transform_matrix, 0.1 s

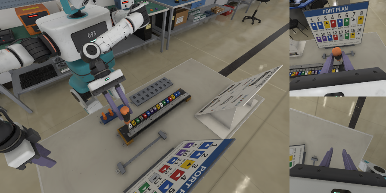R 419 -463 183, 0 0 -100, -100 7 0, 40. L 535 -176 242, 67 -13 -73, -18 -98 0, 33. Base. Camera 778 -339 679, -42 49 -76, 77 63 -1
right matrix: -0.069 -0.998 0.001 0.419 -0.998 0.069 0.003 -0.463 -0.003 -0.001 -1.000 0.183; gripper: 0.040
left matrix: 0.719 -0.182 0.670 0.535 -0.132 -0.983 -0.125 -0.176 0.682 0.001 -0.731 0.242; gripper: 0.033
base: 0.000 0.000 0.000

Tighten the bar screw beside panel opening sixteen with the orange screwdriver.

left matrix: 0.720 -0.180 0.670 0.536 -0.132 -0.984 -0.123 -0.176 0.681 0.001 -0.732 0.239; gripper: 0.000
